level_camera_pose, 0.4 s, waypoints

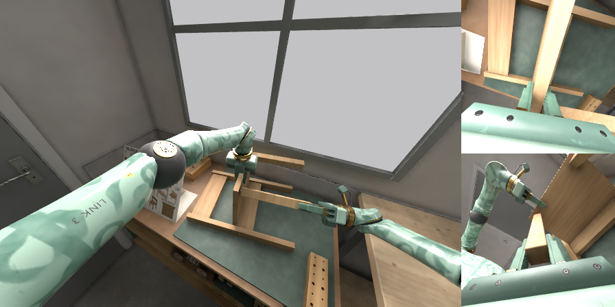R 250 474 333, -96 1 28, 21 69 70, 32. L 43 464 451, 0 100 2, 96 0 -29, 20. Base. Head 3 36. Camera 736, 0 59 81, 100 0 0
R562619333404501528521569570032 L511616363500600502596500471020 B500500500 E500500

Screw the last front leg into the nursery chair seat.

R563619333404501528525552582060 L511616363500600502596501471000
